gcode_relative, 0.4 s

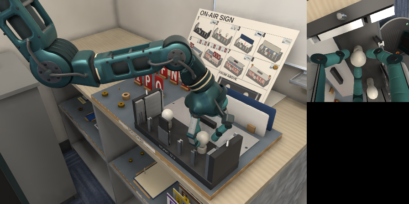R 492 -170 100, -1 0 -100, -86 50 1, 41, tips 0 -29 152, 25 14 153, -25 14 152. Base. Camera 225 -598 555, 25 78 -57, 94 -34 -6

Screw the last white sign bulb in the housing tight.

G91 G1 X-0.5 Y0.3 Z0.0 A0.0 B-0.1 C-1.7 S29.3
M100 (thumb) 0.0 7.0 0.0
M100 (index) -6.9 -4.5 0.0
M100 (middle) 4.4 -2.7 0.1
